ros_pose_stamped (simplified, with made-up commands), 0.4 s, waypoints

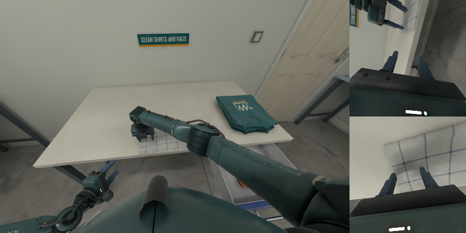R 531 104 830, 12 1 -99, 4 -100 -1, 62. L 373 239 845, 89 -28 -36, -38 -1 -92, 51. Base. Head -7 43. Camera 112 -10 1380, 73 -9 -68, -12 -99 0
right_pose: {position: {x: 0.5313, y: 0.1041, z: 0.8303}, orientation: {x: -0.998, y: -0.019, z: -0.060, w: 0.004}}
right_gripper: {position: 0.0623}
left_pose: {position: {x: 0.3733, y: 0.2386, z: 0.8455}, orientation: {x: -0.528, y: 0.635, z: -0.476, w: 0.303}}
left_gripper: {position: 0.0509}
base: {forward: 0.0000, left: 0.0000, turn_left: 0.000}
head: {pan: -0.120, tilt: 0.749}

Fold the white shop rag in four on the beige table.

right_pose: {position: {x: 0.5317, y: 0.1036, z: 0.8158}, orientation: {x: -0.998, y: -0.019, z: -0.060, w: 0.004}}
left_pose: {position: {x: 0.3733, y: 0.2384, z: 0.8454}, orientation: {x: -0.528, y: 0.635, z: -0.476, w: 0.303}}
base: {forward: 0.0001, left: 0.0000, turn_left: 0.000}
